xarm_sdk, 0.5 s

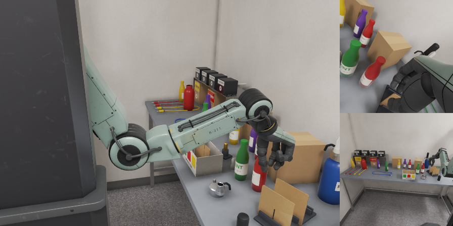R 72 -629 166, 1 -1 -100, 28 -96 2, 23, tips 19 35 148, 31 77 150, 9 77 150, -14 49 79. Base. Camera -533 -154 590, 92 -22 -33, -23 -97 0
arm.set_servo_cartesian([72.4, -629.5, 165.5, 179.1, -0.1, 16.0])
arm.set_gripper_position(167)
arm.move_thumb(19.2, 35.0, 148.1)
arm.move_index(30.9, 76.6, 149.7)
arm.move_middle(8.6, 76.7, 150.0)
arm.move_ring(-13.8, 48.7, 79.3)
base.move(0.0, 0.0, 0.0)

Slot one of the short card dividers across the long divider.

arm.set_servo_cartesian([-10.5, -684.9, 147.5, 179.9, 0.1, 19.0])
arm.set_gripper_position(168)
arm.move_thumb(19.2, 34.3, 148.1)
arm.move_index(30.9, 76.7, 149.7)
arm.move_ring(-13.7, 48.9, 78.8)
